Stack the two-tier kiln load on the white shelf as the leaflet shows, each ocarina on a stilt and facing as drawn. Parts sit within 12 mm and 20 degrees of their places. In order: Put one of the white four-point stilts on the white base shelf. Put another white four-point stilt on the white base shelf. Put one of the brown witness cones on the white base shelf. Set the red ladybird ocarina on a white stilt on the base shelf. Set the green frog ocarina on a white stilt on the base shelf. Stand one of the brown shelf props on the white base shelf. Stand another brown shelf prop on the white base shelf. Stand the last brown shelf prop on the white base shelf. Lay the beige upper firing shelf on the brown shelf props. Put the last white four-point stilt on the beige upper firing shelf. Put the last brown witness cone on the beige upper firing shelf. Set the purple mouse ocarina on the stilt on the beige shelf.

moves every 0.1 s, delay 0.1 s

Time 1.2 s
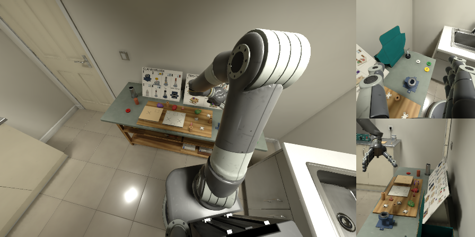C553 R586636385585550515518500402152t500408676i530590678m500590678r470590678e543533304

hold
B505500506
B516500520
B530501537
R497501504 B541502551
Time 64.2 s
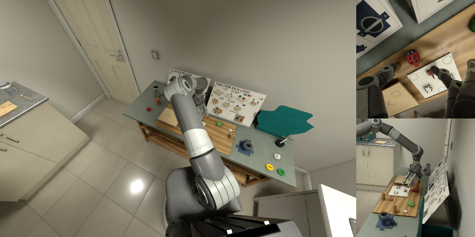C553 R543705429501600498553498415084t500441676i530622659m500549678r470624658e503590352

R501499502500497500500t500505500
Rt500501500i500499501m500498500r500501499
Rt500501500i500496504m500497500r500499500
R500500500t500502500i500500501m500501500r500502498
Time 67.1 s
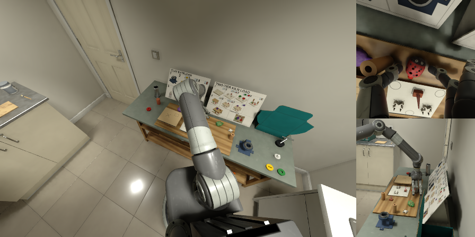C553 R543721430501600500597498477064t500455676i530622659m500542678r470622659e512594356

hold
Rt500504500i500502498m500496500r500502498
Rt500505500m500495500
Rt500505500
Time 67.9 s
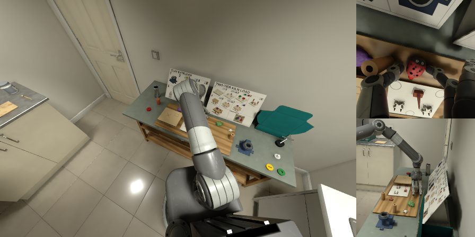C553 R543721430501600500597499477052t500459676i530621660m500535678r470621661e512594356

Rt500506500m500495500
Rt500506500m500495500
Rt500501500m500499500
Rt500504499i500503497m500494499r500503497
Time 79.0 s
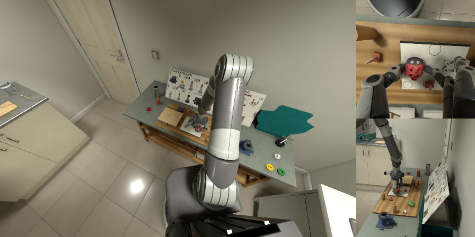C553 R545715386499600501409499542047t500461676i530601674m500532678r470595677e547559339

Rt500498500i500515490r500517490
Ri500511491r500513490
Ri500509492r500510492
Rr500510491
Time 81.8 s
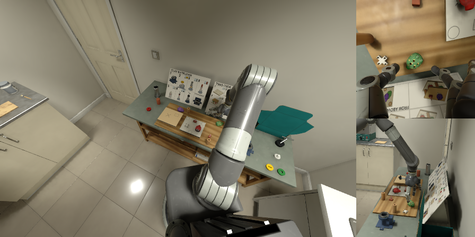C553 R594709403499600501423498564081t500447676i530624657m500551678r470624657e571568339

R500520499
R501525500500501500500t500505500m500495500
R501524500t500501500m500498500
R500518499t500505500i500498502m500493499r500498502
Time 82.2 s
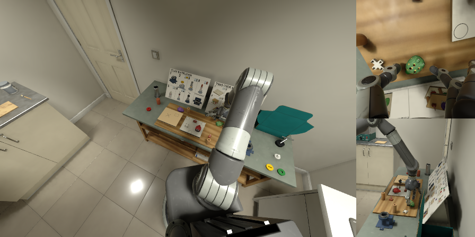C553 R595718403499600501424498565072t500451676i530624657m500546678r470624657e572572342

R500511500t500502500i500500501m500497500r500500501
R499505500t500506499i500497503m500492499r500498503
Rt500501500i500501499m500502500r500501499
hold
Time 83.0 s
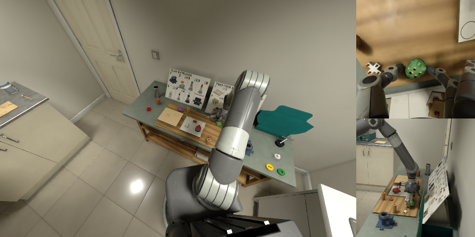C553 R595722403499600500425499566061t500454676i530622659m500539678r470621660e573576344

Rt500505500m500496500
Rm500496500
Rt500500501m500496500
Rm500496500
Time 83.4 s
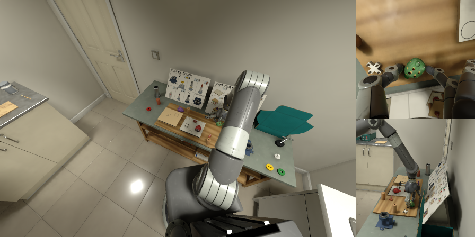C553 R595722403500600500425499566056t500455676i530622659m500535678r470622660e573576344

Rt500499500m500496500
Rm500496500
Rm500496501
Rm500496500
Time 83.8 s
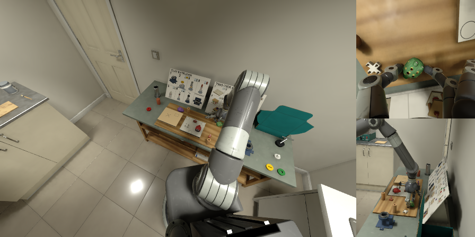C553 R595722403500600500425499566053t500454676i530622659m500531678r470622660e573576344

Rm500495500
Rm500495500
Rm500495500
Rt500503500i500502498m500496499r500502498
R500502499500500500500t500507499i500499500m500491497r500499500
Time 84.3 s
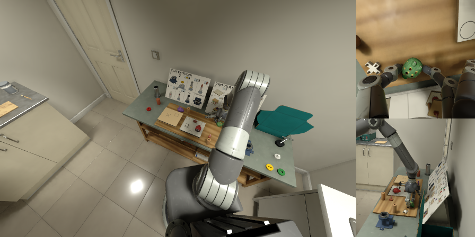C553 R595721403499600501424499566051t500453676i530622660m500527678r470622660e573576344

Rt500511498i500495504m500486495r500495504
R499501500i500493506r500493505
R498492501t500512499i500494505r500494504
R499483500t500511499i500495503m500490498r500496503
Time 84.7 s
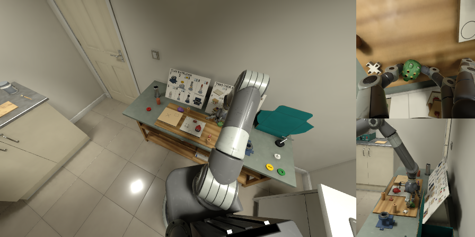C553 R595721403499600500425499566042t500457675i530614666m500522676r470612668e573576344

R500477500i500496503m500489497
R500478499i500498501r500501499
R500487500i500501499m500487496
R500496500
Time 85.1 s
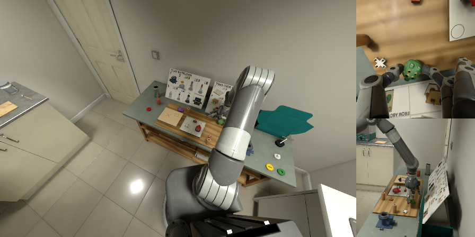C553 R595712403499600501424499565042t500459675i530608671m500524677r470607671e572570341

Rt500508499i500497502
Ri500495503
R499499500
R493493499500497500500
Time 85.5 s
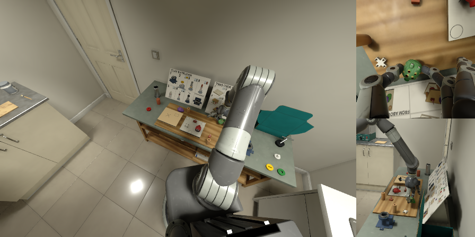C553 R595712403499600501424499566042t500458675i530605672m500524677r470603673e571569340

R484488498500494500500
R471485498500492500500i500498501r500505497
R459486497500490500500
R452491496500488500500
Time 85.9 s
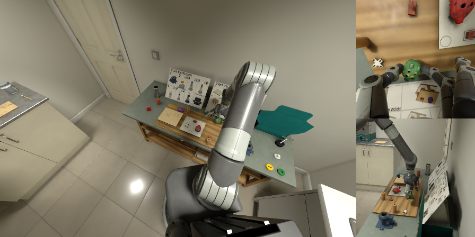C553 R585707402499600501418498558042t500458676i530602673m500524677r470604673e568565338

R449497495499487500500
R448500495499487500500i500498501
R447500496500487500500
R447500495500487500500
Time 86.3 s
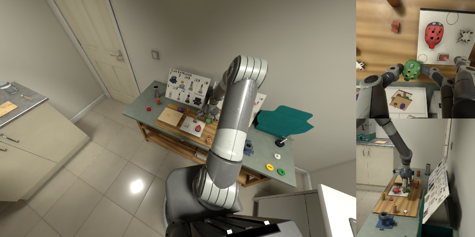C553 R562705400499600501408499540042t500458676i530601674m500524677r470608670e558560337

R448500495500487500500e473495502
R448500496500487501500e473497502
R447500496499487501500e476498501
R450501495499487500500e478500502
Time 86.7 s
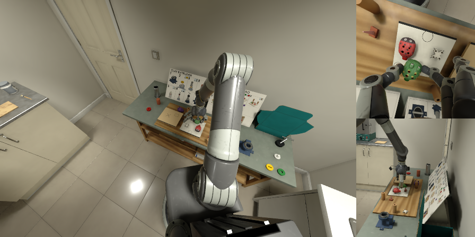C553 R539706398499600500402499521042t500458676i530600674m500524677r470608670e546557338

R455503496500488500500
R467509497500491500500
R480513498500495501500
R491512500
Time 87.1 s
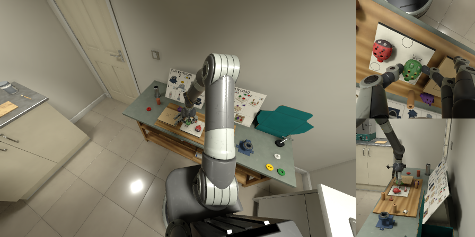C553 R521708396499600500400499505042t500458676i530600674m500524677r470608670e537558340

R498508500501499500500
R500504499
hold
hold
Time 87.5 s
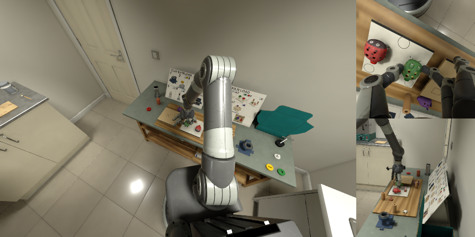C553 R520712396499600500400499503042t500458676i530600674m500524677r470608670e536561342

hold
hold
R500505500
R500510500
R500510500
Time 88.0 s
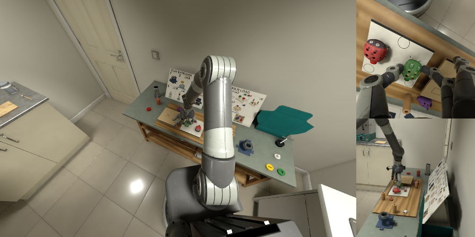C553 R520712396499600500400499503042t500458676i530600674m500524677r470608670e536561342

R500506500t500507499i500499500m500491498
R501503500t500502499m500497499
Rt500499500i500501500m500501500
Rt500497500i500501500m500502500
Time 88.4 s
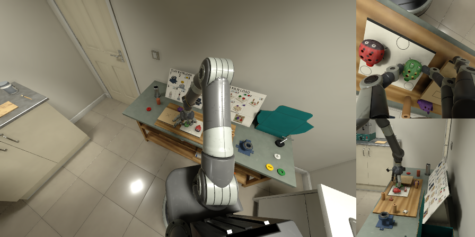C553 R520715396499600500400499503043t500458675i530599675m500524678r470608670e535563344

R500501500t500496500m500503500
Rt500495500m500504500
Rt500488500i500512493m500519500r500508494
Rt500490500i500514491m500520500r500507495
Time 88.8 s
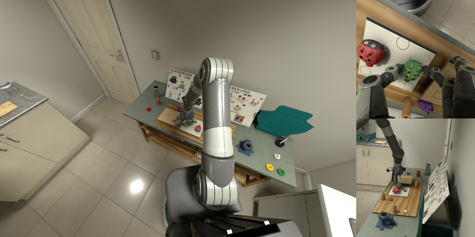C553 R520716396499600500400499503049t500455675i530600675m500528678r470608670e535563344

Rt500495500i500512492r500512490
Rt500501500i500509493m500507500
Rt500504500i500510492r500509493
Ri500510492r500508493
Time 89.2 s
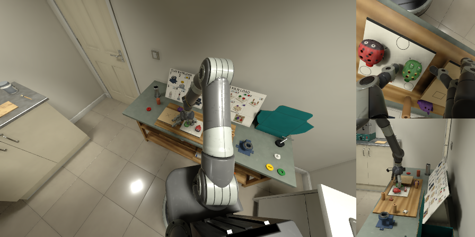C553 R520716396499600500400499503076t500447675i530614666m500547678r470615665e536563344

Ri500507494r500508493
Rr500505496
Rr500505496
R500498500i500503497r500505496
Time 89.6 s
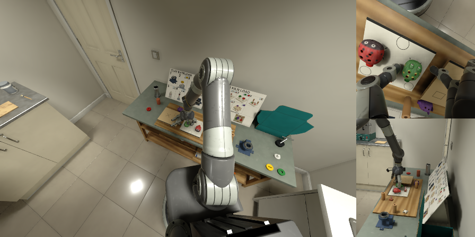C553 R520716396499600500400499503074t500450675i530623659m500547678r470620661e536563344

R501490499
R504482497500502500500
R509478492501511503500
R513479487502522505500
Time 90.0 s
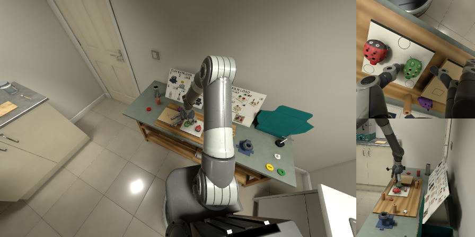C553 R521711395499600501400499505073t500450675i530622659m500547678r470624657e536560341

R518479483502529507500
R521480480502532509500
R524483477501533510500
R526486476499533510500t500504500i500503498m500496500
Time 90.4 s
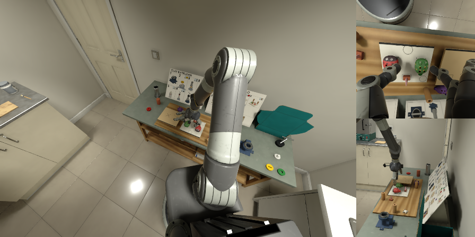C553 R528702388490599507411488544073t500450675i530622659m500547678r470625657e545550331

R526491476499533511500t500505500m500495500
R526495475498533512500m500495500
R526497475497531512500t500505500m500495500e534495478
R526499476497530512500t500505500m500496500e529497480
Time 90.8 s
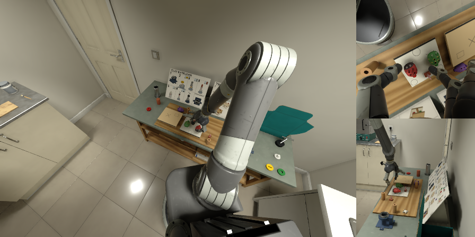C553 R539697378479597514448477582066t500454675i530624657m500543678r470625657e559544320

R526501476496531513500t500502500r500499500e532500480
R527501475495531514500t500505500i500496504m500492499r500497503
R527501474494530515500t500501500i500500501m500498500r500501500
R526501475493530515500t500505500i500497502m500493499r500498502
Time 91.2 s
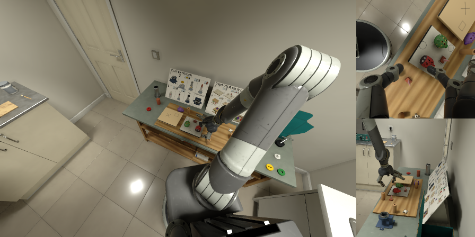C553 R551697367469593521498477597057t500458676i530624657m500538678r470623658e573544310

R524503477493528514500t500500501i500501499m500503500r500501499
R521505480493524513500i500503497
R515507485494517510500t500499500i500505496r500502498
R509507492496511507500i500505496
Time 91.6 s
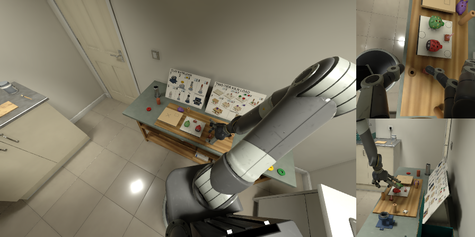C553 R561698357460587527543492590054t500459676i530621660m500537677r470623658e585546302

R503505497498506504500i500503497
R502502499i500501499
Ri500501499
hold
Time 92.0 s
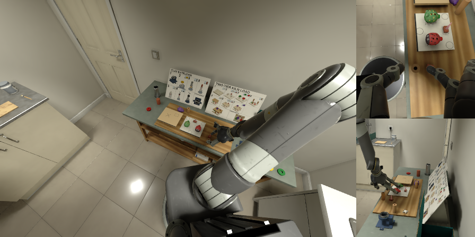C553 R564700354457586528553499585056t500459676i530623659m500539677r470625657e589548301

hold
R499510500
R499520501t500504500i500502498m500497501
R500524501t500505500m500496501
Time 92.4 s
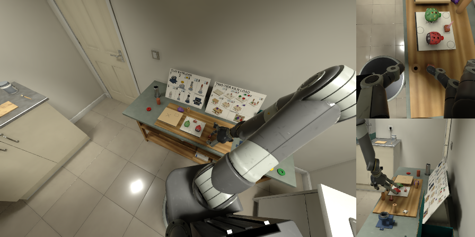C553 R564703354457586528552499585056t500459676i530623659m500539678r470625657e591550302

R500523501m500496500
R499517500t500501500m500499500
R500511500t500504500i500501499m500494499r500497503
R500505500t500503500i500502498m500497500r500500501
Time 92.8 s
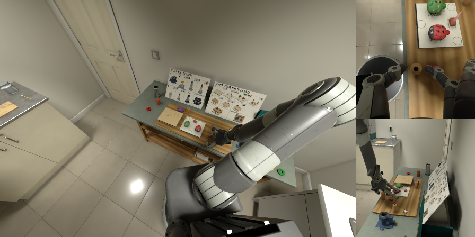C553 R564712355456586528552499585048t500463676i530622659m500535678r470625657e600559304

Ri500502498m500496499r500499501
Rt500501500i500503497m500500501r500501499
R500500500t500504500m500497500
Rt500505500m500496500
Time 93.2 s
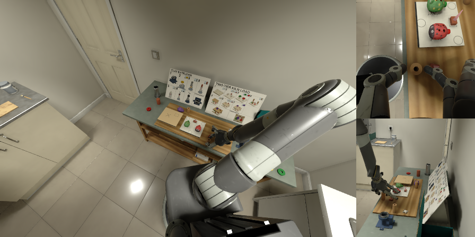C553 R564713355457586528552498585042t500466676i530621660m500532678r470622659e601560304

Rt500505500m500495500
Rt500505500m500495500
Rt500505500m500495500
Rt500505500m500495500
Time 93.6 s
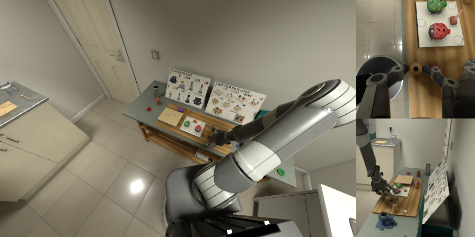C553 R564713355457586528552498585031t500472676i530621661m500526678r470622659e601560304

Rt500505500m500495500
Rt500505500m500500501
Rt500502500m500496499r500502498
Rt500503499i500499500m500493498r500498501
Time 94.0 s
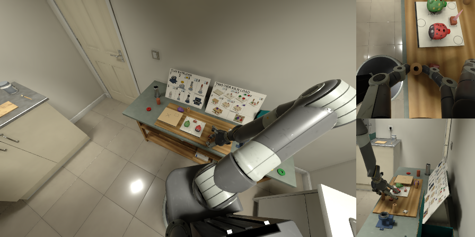C553 R564713355457586528552498585025t500476676i530621661m500524679r470622659e601560304

Ri500497502m500492497r500496504
Rt500504498i500497503m500491497r500495504
Ri500499501m500492498r500497502
Rt500505499r500497502
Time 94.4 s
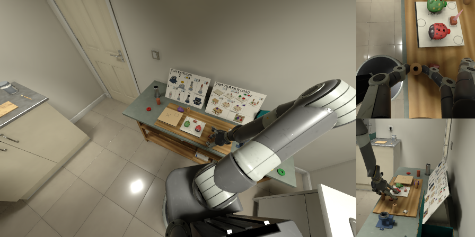C553 R564713355457586528552498585024t500475676i530615666m500523678r470616664e601560304

Ri500499501r500496503
R500498500r500495504
R500491500
R500483500r500499501
R500478499r500502498
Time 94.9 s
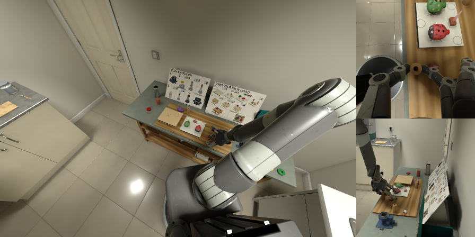C553 R564711355457586528552498585024t500475676i530614666m500523678r470611668e600559304

R500478499
R500486500
R499496500500499500500
hold
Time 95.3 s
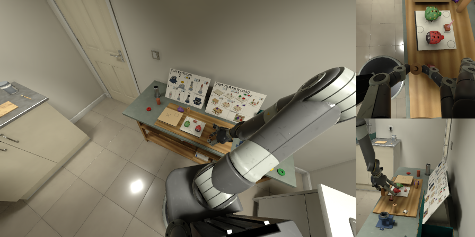C553 R564703355457586528552498585024t500475676i530614666m500523678r470608670e592551302

hold
R494495505
R487491511500499500500
R477492518500498500500
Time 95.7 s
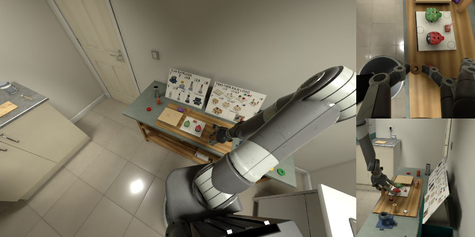C553 R562702356457586528552498586024t500475676i530614666m500523678r470608670e591550302

R469496523500497500500
R464499527500497500500
R461499529500498500500
R460501529500497500500
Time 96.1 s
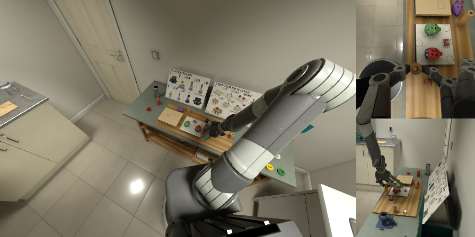C553 R550700365456586526548498588024t500475676i530614666m500523678r470608670e585550309

R461504528501497500500
R468510524501498500500
R478515517500498500500
R488517510
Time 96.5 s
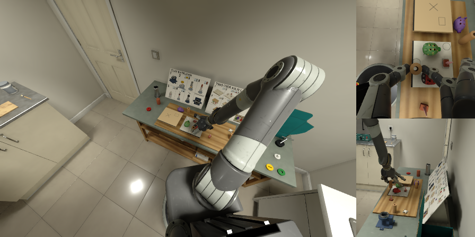C553 R533703377455586524545499590024t500475676i530614666m500523678r470608670e579554321

R495517504501500500500
R499512500
R501507500t500503499m500494498r500505497
R500503500t500501500m500498500r500502499
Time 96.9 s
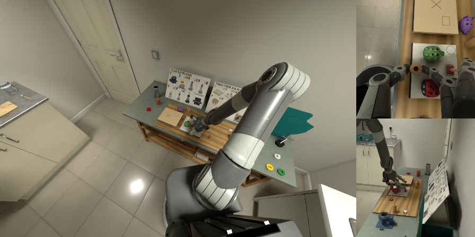C553 R529710380454586524544498590024t500475676i530614666m500523678r470608670e583561326

R500501500t500499500m500501500r500499500
Rt500498500m500502500r500498501
Rt500496500m500503500r500498501
Rt500495500m500504500r500497502
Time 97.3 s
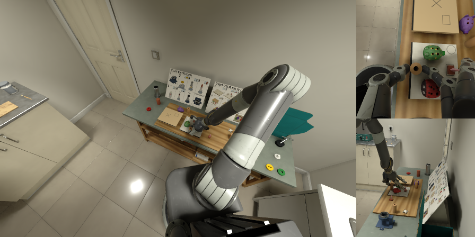C553 R529711380454586524544498590027t500474676i530614666m500525679r470607670e584563327

Rt500492500i500505496m500507500r500507495
Ri500507494m500506499r500513490
Rt500496499i500507494r500514490
Ri500506495r500511491
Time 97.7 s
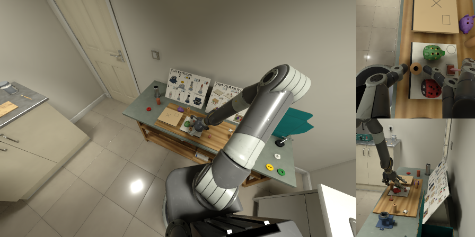C553 R529711380454586524544498590040t500467677i530618663m500531679r470612667e584563327

Ri500504496
Ri500503497r500504497
hold
Ri500505496
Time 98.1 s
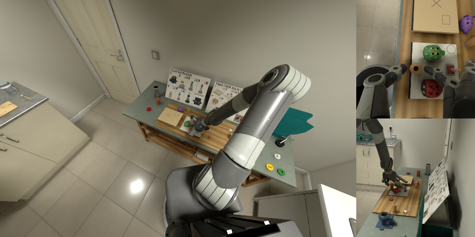C553 R530711380455586524544498590043t500466676i530621660m500532678r470623658e584563327

hold
R500498500i500504496
R501490500i500501499
R503483499498503500500
